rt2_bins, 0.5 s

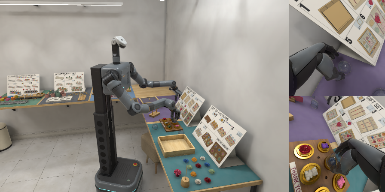R 558 104 60, 0 -1 -100, 50 87 -1, 43, tips 17 17 124, 26 78 124, 6 76 125, -14 43 56. L 575 555 72, 0 -1 -100, -99 16 0, 63, tips 17 -7 123, 27 -87 125, 6 -87 125, -13 -40 66. Base. Camera 652 -1449 871, -23 91 -35, 97 24 -1

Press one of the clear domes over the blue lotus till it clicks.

0 128 127 117 128 128 128 180 128 128 128 128 128 128 128 128 128 128 128 128 128 128 128 128 128 128 86 128 128 128 128 128 128 128 128 128 128 128 128 128 128 128
